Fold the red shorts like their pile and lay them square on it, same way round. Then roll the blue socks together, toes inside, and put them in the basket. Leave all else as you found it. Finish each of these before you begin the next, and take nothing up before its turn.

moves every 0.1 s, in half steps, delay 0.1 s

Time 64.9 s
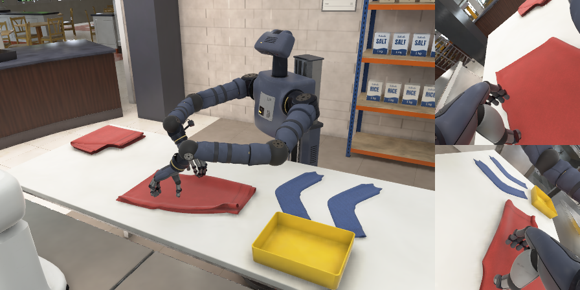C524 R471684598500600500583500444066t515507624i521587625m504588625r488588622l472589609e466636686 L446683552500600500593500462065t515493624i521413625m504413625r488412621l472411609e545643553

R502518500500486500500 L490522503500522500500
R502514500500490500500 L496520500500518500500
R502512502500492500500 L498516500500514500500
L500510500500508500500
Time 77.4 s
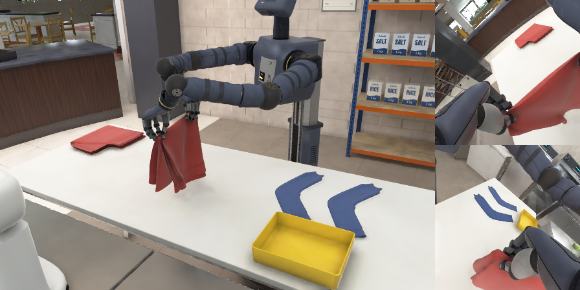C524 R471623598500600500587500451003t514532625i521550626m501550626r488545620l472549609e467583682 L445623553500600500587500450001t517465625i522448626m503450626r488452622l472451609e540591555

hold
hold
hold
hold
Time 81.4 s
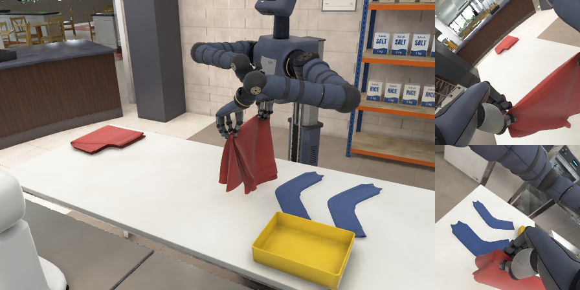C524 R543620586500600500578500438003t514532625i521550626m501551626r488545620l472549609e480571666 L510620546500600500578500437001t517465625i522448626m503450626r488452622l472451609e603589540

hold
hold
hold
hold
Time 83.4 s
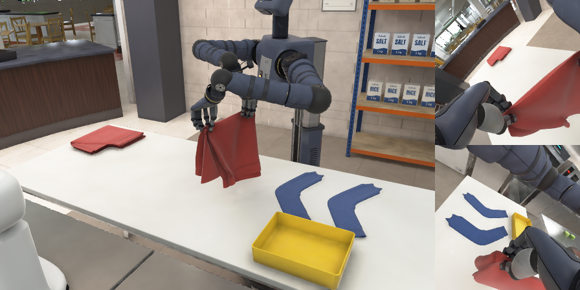C524 R524620597500600500561500421003t513532625i521550626m501551626r488545620l472549609e480571691 L482620565500600500561500420001t518465625i522448626m503450626r488452622l472451609e567589539

L500498504 B500500425
B500500422
R500498502 B500500420
L500500502 B500500418
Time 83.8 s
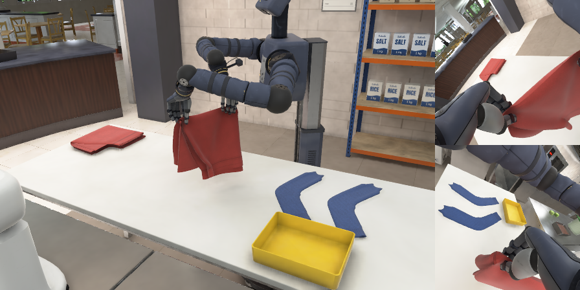C524 R506620612500600500541500409003t511533625i521550625m501551626r488545620l472549609e485571714 L459620591500600500541500409001t518465625i522448626m503451626r488452622l472451609e534589545

B500500417
L500498502 B500500417
B500500419
B500500422
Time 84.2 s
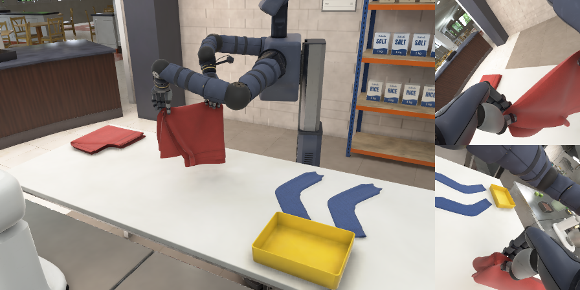C524 R492620632500600500517500401003t510533625i521549625m501551626r488545621l472549609e497571736 L440620623500600500517500401001t519465625i522448626m503451626r488452622l472451609e502589561

B500500425
B500500429
B500500434
L502498498 B500500440
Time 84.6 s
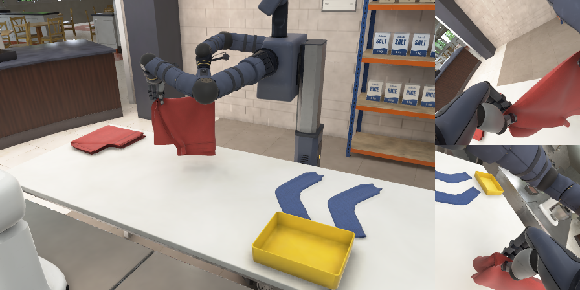C524 R484620653500600500495500400002t510533625i521549625m501551626r488545621l472549609e511571753 L431620656500600500495500400000t519465625i522448626m503451625r488452622l472451609e479589580

B500500447
B500500454
R502498498 B500500461
R502498498500500500500 B500500470
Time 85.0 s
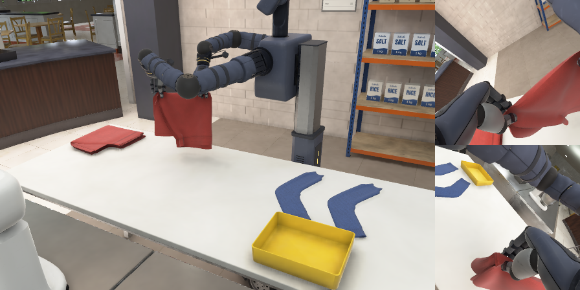C524 R481620668500600500479500402002t509533625i521548625m501551626r488546621l472549609e522571762 L430620679500600500480500402000t519465625i522448626m503451625r488452622l472451609e466589595

L500500498 B500500479
R502500498 B500500488
R502500496 L502498496
L502498496 B504500500
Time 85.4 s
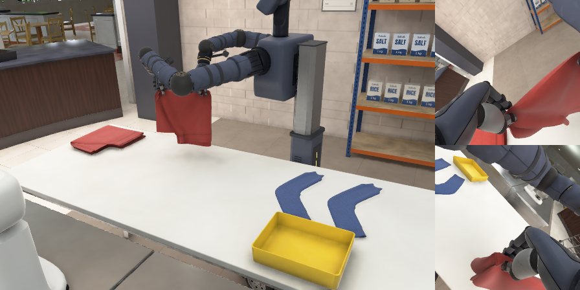C524 R480620673500600500474500403002t509533625i521548625m501551626r488546621l472549609e526571764 L430620687500600500474500403000t520465625i522448626m503451625r488452622l472451609e462589600

B509500500
B515500500
Lr500501500 B521500501
B526500501
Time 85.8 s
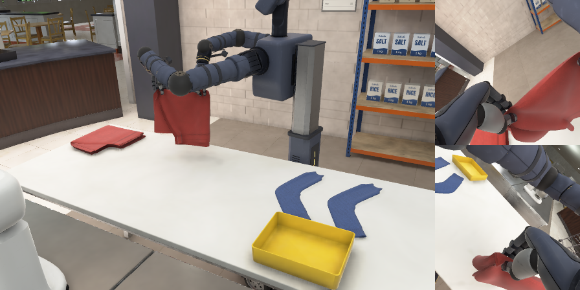C524 R477620675500600500474500403002t509533625i521548625m501551626r488546621l472549609e521571768 L427620689500600501474500403000t520465625i522448626m503452625r488452622l472451609e458589604

B531500501
B537500501
B542500501
B546500501
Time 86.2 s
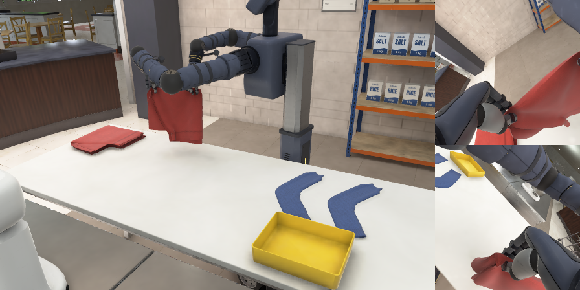C524 R466620684500600500474500403002t509533625i521548625m501551626r488546621l472549609e509571778 L415620698500600501474500403000t520465625i522448626m503451625r488453622l472451609e446589613

B550500501
B555500501
B559500501
B562500501
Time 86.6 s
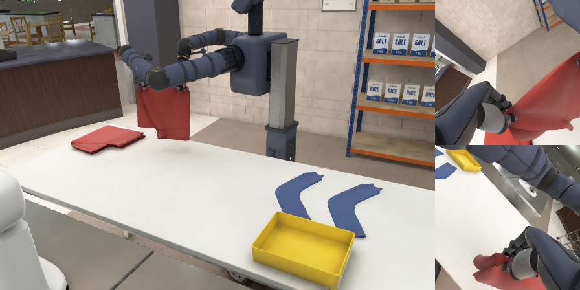C524 R449620699500600500475500403002t509533625i521548625m501551626r488546621l472549609e491571792 L398620712500600500475500403000t520465625i522448626m503451625r488453622l472451609e428589628

B565500501
B567500501
B570500501
B572500501
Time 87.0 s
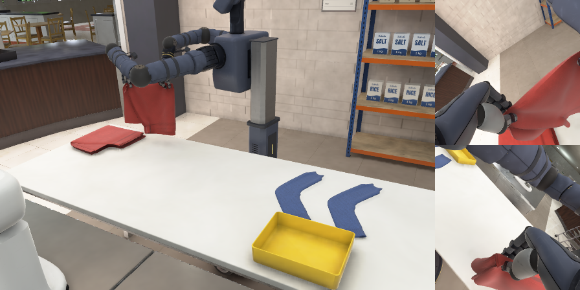C524 R424620719500600500475500403002t509533625i521548625m501551626r488546621l472549609e468571811 L373620732500600500475500403000t520465625i522448626m503451625r488453622l472451609e406589646

B573500501
B573500501
B574500501
B575500502
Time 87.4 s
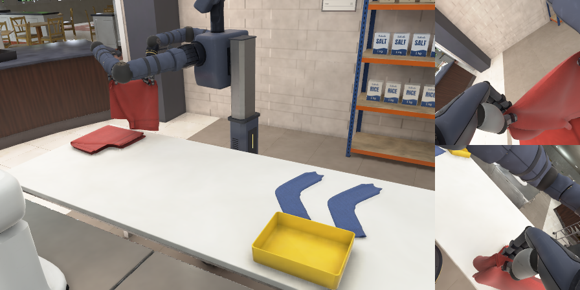C524 R402620737500600500475500403002t509533625i521548625m501551626r488546621l472549609e443571831 L351620750500600500475500403000t520465625i522448626m503451625r488453622l472451609e382589666

B574500502
B573500501
B572500501
B570500501
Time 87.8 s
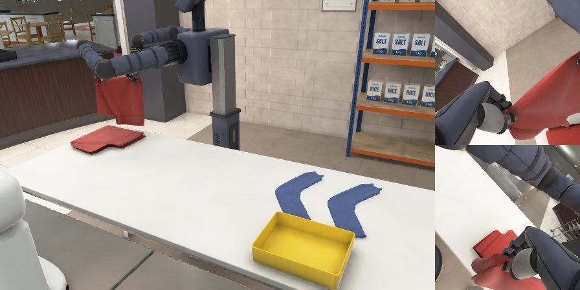C524 R377620757500600500475500403002t509533625i521548625m501551626r488546621l472549609e418571851 L326620769500600500475500403000t520465625i522448626m503451625r488453622l472451609e357589686

B568500501
B565500501
R502498500 B562500502
B559500501
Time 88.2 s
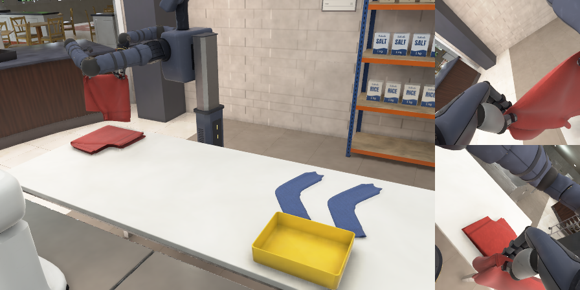C524 R354620775500600500476500403002t509533625i521548625m501551626r488546621l472549609e396571868 L304620787500600500476500403000t520465625i522448626m503451625r488453622l472451609e335589703

B555500501
B551500501
B547500501
B542500501
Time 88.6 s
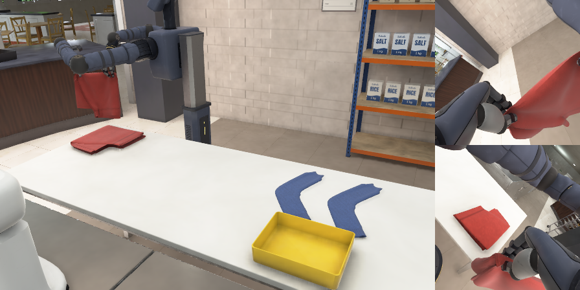C524 R336620789500600500476500403002t509533625i521548625m501551626r488546621l472549609e378571882 L285620802500600500476500403000t520465625i522448626m503451625r488453622l472451609e318589717

B537500501
B532500500
B527500500
B521500500
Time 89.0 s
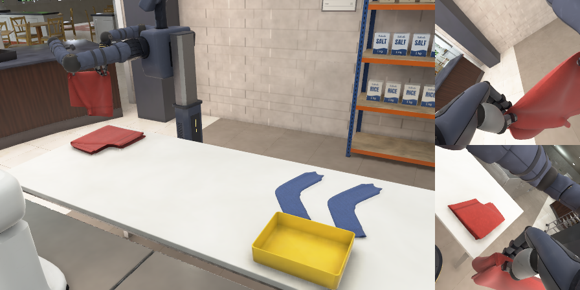C524 R323620799500600500476500403002t509533625i521548625m501551626r488546621l472549609e367571891 L272620812500600500476500403000t520465625i522448626m503451625r488453622l472451609e307589726

B515500500
B510500500
hold
B501500503
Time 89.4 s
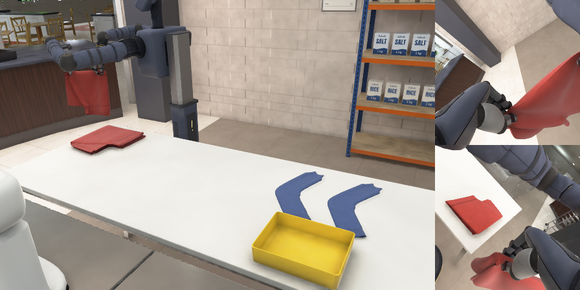C524 R319620802500600500476500403002t509533625i521548625m501551626r488546621l472549609e363571894 L268620815500600500476500403000t520465625i522448626m503451625r488453622l472451609e303589729

B500500510
B500500519
B499500527
L500500496 B500500534
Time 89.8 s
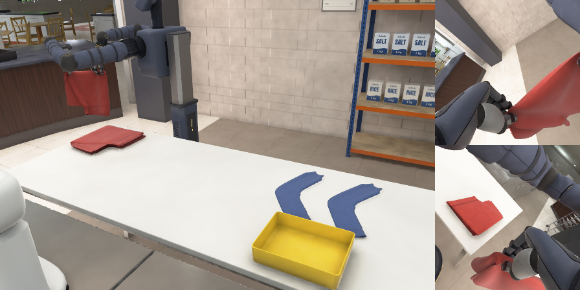C524 R320620798500600500480500402002t509533625i521548625m501551626r488546621l472549609e359571891 L269620809500600500480500402000t519465625i522448626m503451625r488453622l472451609e308589723

B500500542
R502498498 B500500549
B500500555
B500500560
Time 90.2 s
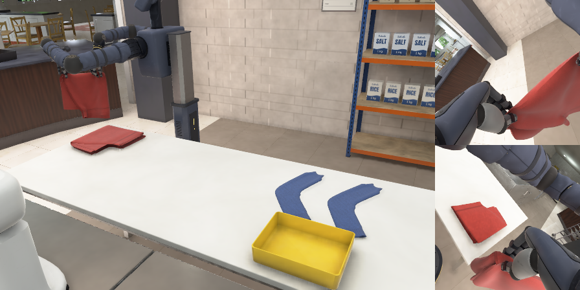C524 R322620785500600500493500400002t509533625i521548625m501551626r488546621l472549609e348571882 L270620789500600500493500400000t519465625i522448626m503451625r488453622l472451609e321589708

L500498498 B500500566
B500500571
L502498498500498500500 B500500575
R504498500500498500500 B500500578
